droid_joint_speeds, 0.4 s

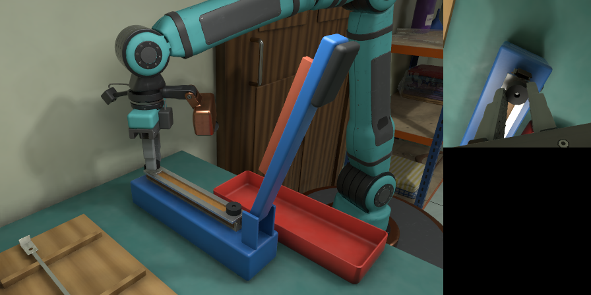R joints 11 8 98 0 74 -148, 721 -126 108, 0 0 -100, -68 -74 0, 25. Camera 990 464 442, -54 -72 -43, -80 61 0

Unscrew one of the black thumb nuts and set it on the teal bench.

[0.00, 0.00, 0.00, 0.00, 0.00, 1.28, 0.63]
